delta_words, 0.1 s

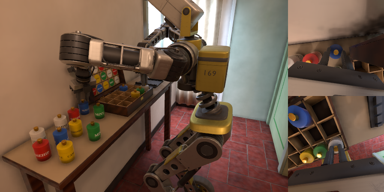R -8 353 1040, 0 100 0, 59 0 81, 15. L -318 358 833, -26 93 27, 72 0 69, 34. Base. Camera 436, -1 39 92, 100 3 0

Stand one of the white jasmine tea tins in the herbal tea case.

R down 1 tipaway 0 open 19 L close 34 B500500500
